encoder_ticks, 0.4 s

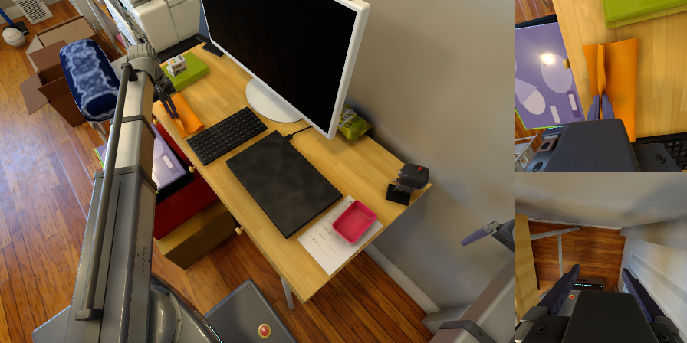R joints 0 124 159 0 -90 0, 733 -171 22, 0 0 -100, 0 -100 0, 80. L joints 61 118 139 1 -89 25, 379 742 22, 3 0 -100, 100 -8 3, 4. Torso joints 511. Camera 247 7 717, 27 44 -86, 79 -61 -7
2049,124,159,2048,1023,2047,80,2737,118,139,2063,1033,2328,4,511

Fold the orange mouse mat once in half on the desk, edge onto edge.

2049,124,159,2048,1023,2047,80,2742,117,138,2047,1026,2323,42,511
